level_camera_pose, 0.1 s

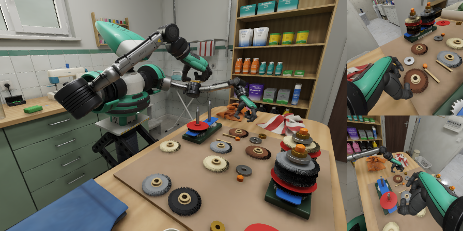R 85 115 684, -1 91 41, 100 -1 3, 23, tips 16 20 106, 17 73 108, 6 43 74, -10 40 66, -22 39 60. L 341 344 800, -34 91 -25, -59 0 81, 23, tips 17 -20 107, 16 -74 108, 6 -44 74, -10 -40 66, -21 -39 59. Base. Camera 413, -1 35 94, 100 3 0
R521529421499591541600499503023t500500500i500500500m500500500r500500500l500500500 L585586450466591475441500581023t500500500i500500500m500500500r500500500l500500500 B500500500

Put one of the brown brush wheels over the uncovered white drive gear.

R521529421499591541600499503024 L585586450466591475441500581024t499501500i500499500r500500499l501500500
